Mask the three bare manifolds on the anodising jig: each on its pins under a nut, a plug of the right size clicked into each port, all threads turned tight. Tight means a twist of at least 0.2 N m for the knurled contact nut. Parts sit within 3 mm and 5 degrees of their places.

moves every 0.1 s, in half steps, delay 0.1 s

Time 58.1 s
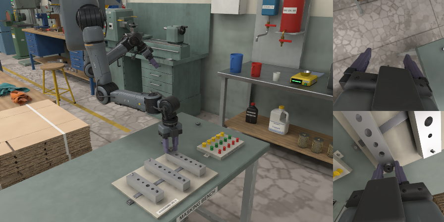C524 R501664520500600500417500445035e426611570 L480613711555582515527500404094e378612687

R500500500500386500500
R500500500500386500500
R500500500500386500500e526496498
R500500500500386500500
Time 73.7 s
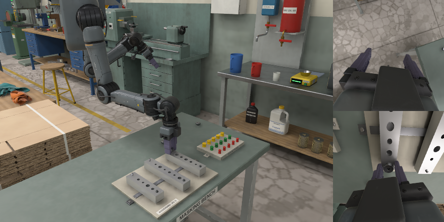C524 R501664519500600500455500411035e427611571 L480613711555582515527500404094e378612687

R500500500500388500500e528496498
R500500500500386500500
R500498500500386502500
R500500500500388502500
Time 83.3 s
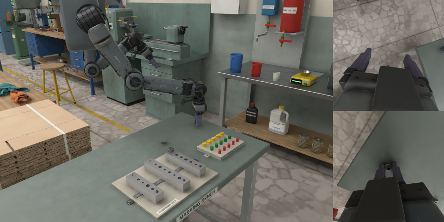C524 R542676610500600500515500401024e457600589 L480613711555582515527500404094e378612687

R494462490500494500500
R480444468500478500500
R467432442500458500500
R453442415500440500500
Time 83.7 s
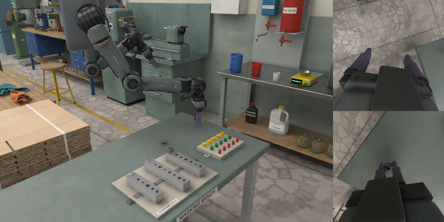C524 R540668607500600500523500403024e452603586 L481613711555582515527500404094e378612687

R443460399500428500500
R439480393498424500500
R437494393498422502500
R439500393498422502500
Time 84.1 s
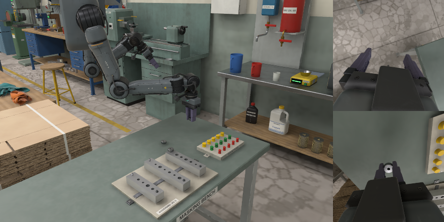C524 R528659587501600500568500427024e438609581 L480613711555582515527500404094e378612686

R439502393500422500500
R439502393500422500500
R439500395498424500500
R441500395498424500500
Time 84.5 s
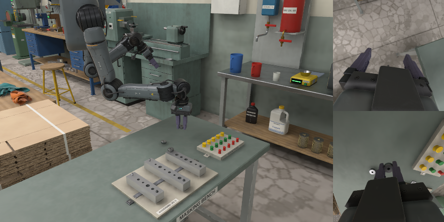C524 R514659563500600501598500479024e429611583 L480613711555582515527500404094e378612686

R439500393498422502500
R439500395500422502500
R439500393500422500500
R441500393498422500500
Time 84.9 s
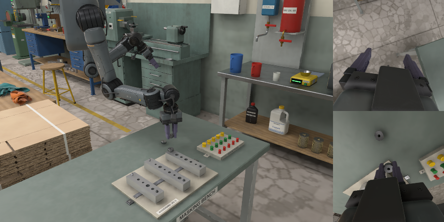C524 R501659539500600501593500537024e431610585 L480613711555582515527500404094e378612687

R441500395498424500500
R441498397500434500500
R443498401500446502500
R453500417498466502500
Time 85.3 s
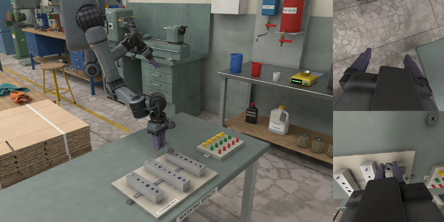C524 R487659516500600500558499581024e438609579 L480613711555582515527500404094e378612687

R467500440498484500500
R480500466
R492502486
R498506496
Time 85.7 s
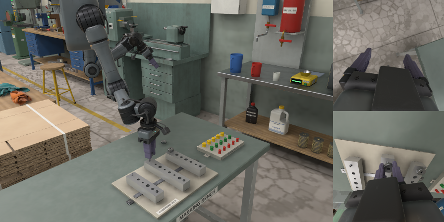C524 R479659502500600500544500590024e440608571 L480613711555582515527500404094e378612687

R498508500
hold
R502502500
hold
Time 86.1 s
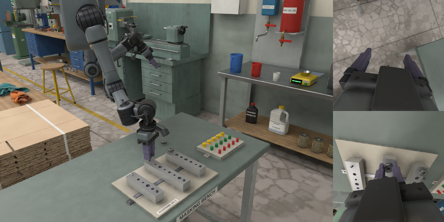C524 R478660501500600500544500590024e438609570 L480613711555582515527500404094e378612687

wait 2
R500500502
hold
R500502502502500500500
R500506502
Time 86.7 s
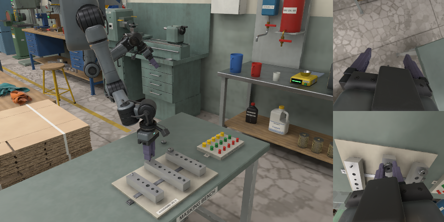C524 R479660501500600500544500590024e438609570 L480613711555582515527500404094e378612687

R502508502
R500510500
R500510500
R500512500
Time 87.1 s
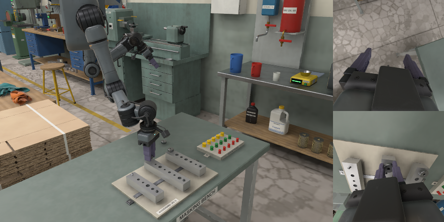C524 R479662502500600500544500590024e437609569 L480613711555582515527500404094e378612687

R500508500
R500500500
hold
hold
hold
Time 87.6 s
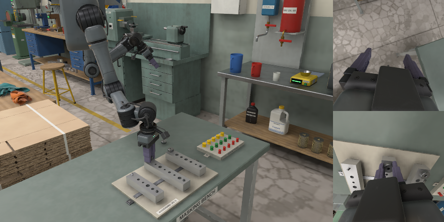C524 R479663502500600500544500590024e435609569 L480613711555582515527500404094e378612687

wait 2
R502500500500550500500
R502500500500598500500
R502500500500612500500
R502500500500614500500
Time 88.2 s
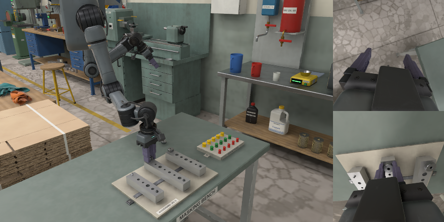C524 R479663502500600500574500567024e433610569 L480613711555582515527500404094e378612687

R502500500500614500500
R502500500500614500500
R502500500500614500500
R502500500500614502500
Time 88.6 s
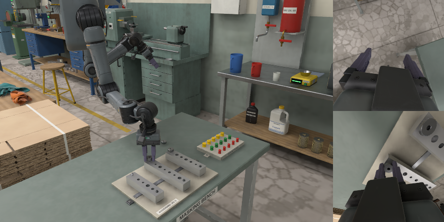C524 R479663502500600500599500485024e427611571 L480613711555582515527500404094e378612687

R502500500500614502500
R502500500500614502500
R504500500500614502500
R504500500500614502500
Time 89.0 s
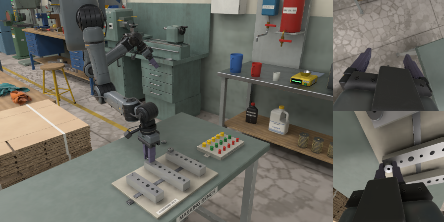C524 R479663502500600500551500414024e423612572 L480613711555582515527500404094e378612687

R504500500500614500500
R504500500500614500500
R504500498500614500500
R504500498500614500500
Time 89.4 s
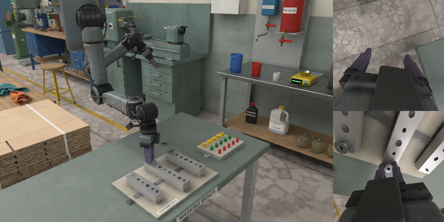C524 R479663502500600500466500406024e420612570 L480613711555582515527500404094e378612687

R504500498500614500500
R504500498500614500500
R504500498500614500500
R504500498502614500500
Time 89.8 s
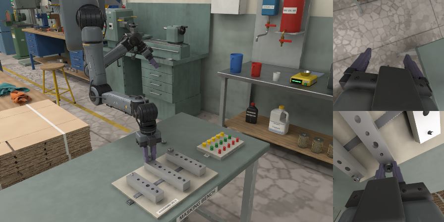C524 R479663502500600500405500467024e419612567 L480613711555582515527500404094e378612687

R504500498502614500500
R504500498500614500500
R504500498500614500500
R504500498500614500500
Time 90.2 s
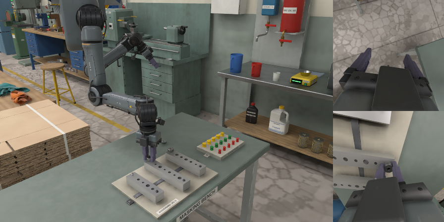C524 R479663502500600500415500553024e419611563 L480613711555582515527500404094e378612687

R502500498500614500500
R502500498500614500500
R504500498500614502500e506496484
R504500498502614502500e504500500
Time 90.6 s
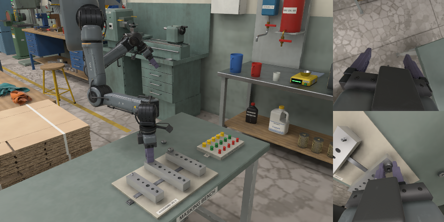C524 R479664502500600500487500599024e420610557 L480613711555582515527500404094e378612687

R504500498500614500500e502500502
R504500498500614500511e502500498
R504500498500614500500e504500498
R504500498500606500500
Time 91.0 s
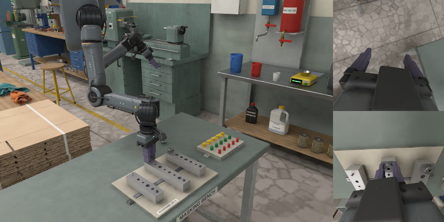C524 R479664502500600500569500573024e420610557 L480613711555582515527500404094e378612687

R504500498500566500500e506498494
hold
hold
hold
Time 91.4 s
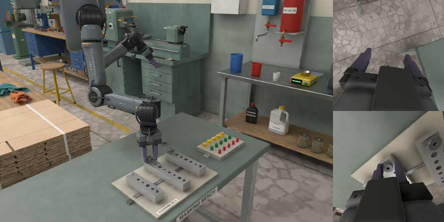C524 R479664501500600500596500530035e421609556 L481613711555582515527500404094e378612687

hold
hold
hold
R500500500500452500500
R500500500500402500500
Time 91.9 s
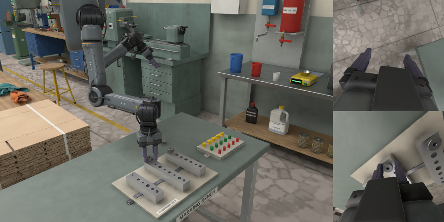C524 R479664501500600500595500530035e421609556 L480613711555582515527500404094e378612687

R498502502500386500500
R500500500500386500500
R500500500500386498500
R500500500500386498500
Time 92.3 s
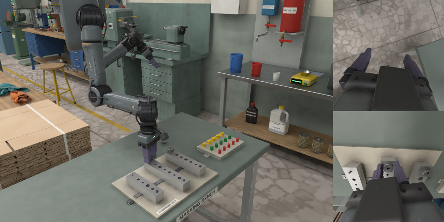C524 R479664502499600500543500590035e419611561 L480613711555582515527500404094e378612687

R500500500500386500500
R500500500500386500500
R500500500500386498500
R500500500500386500500
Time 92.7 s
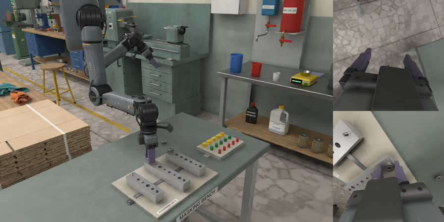C524 R479664501500600500457500590035e419611566 L480613711555582515527500404094e378612687

R500500500500388500500
R500500500502388500500
R500500500500386500500
R500500500500386498500
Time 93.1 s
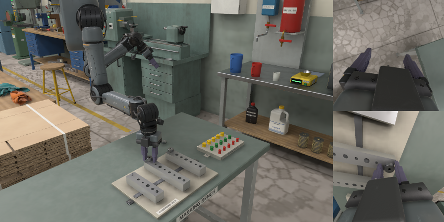C524 R479664502499600501403499525035e420612569 L480613711555582515527500404094e378612687

R500500500502386498500
R500500500500386500500
R500500500500386500500
R500500500500386500500
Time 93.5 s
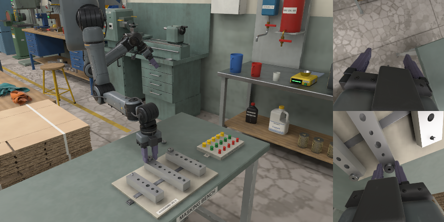C524 R479664501500600500420500440035e422612571 L481613711555582515527500404094e378612687

R502500500500386500500
R500500500500386500500e526496496
R500500500500386500500
R500500500500386500500
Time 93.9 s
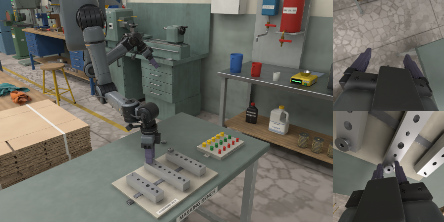C524 R479664502499600500496500400035e426611571 L480613711555582515527500404094e378612687

R500500500502388500500
R500500500502386500500
R500498498500386498500
R500500500500386500500e514496494
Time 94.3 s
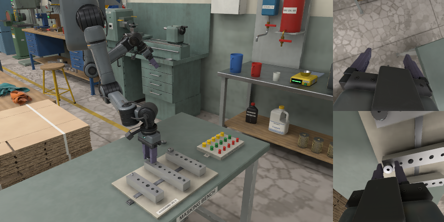C524 R479664502500600500575501433035e432610569 L480613711555582515527500404094e378612687

R500500500500386500500e504500498
R500500500500386500500e502500500
R500500500500386500500e502500500
R500500500500386500465e502498500
